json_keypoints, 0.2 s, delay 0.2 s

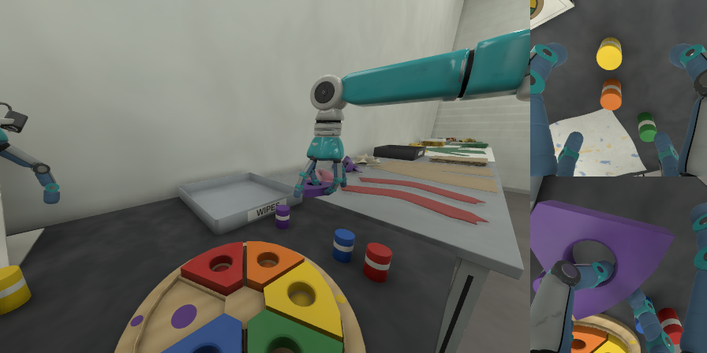R 573 -175 96, 0 0 -100, -91 -41 0, 17, tips 0 -15 123, 76 0 121, 0 16 122, -76 0 121. L 381 324 146, -1 0 -100, 84 -54 -1, 108, tips 0 60 123, 61 0 124, 0 -61 123, -60 0 123. Base. Camera 171 -6 242, 96 -6 -27, -7 -100 0
{"right": {"points": [573.5, -174.7, 216.3, 590.3, -167.1, 96.3, 556.1, -182.4, 96.4], "thumb": [0.0, -14.9, 122.9], "index": [76.5, 0.0, 121.1], "middle": [0.0, 16.0, 122.1], "ring": [-76.4, 0.0, 121.1]}, "left": {"points": [382.7, 324.7, 265.6, 434.5, 289.4, 145.0, 327.4, 358.7, 146.2], "thumb": [0.0, 60.4, 123.2], "index": [61.2, 0.0, 123.6], "middle": [0.0, -60.5, 123.4], "ring": [-60.4, 0.0, 123.3]}, "base": [0.0, 0.0, 0.000]}

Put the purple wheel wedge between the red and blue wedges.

{"right": {"points": [544.9, -138.1, 216.9, 555.6, -136.2, 96.8, 533.2, -140.1, 96.9], "thumb": [0.0, -6.7, 118.4], "index": [76.9, 0.0, 120.9], "middle": [0.0, 4.4, 116.4], "ring": [-76.8, 0.0, 120.9]}, "left": {"points": [383.5, 327.8, 251.6, 425.3, 299.0, 131.1, 338.2, 355.4, 132.1], "thumb": [0.0, 51.1, 123.4], "index": [45.2, 0.0, 123.7], "middle": [0.0, -43.4, 123.5], "ring": [-43.2, 0.0, 123.4]}}
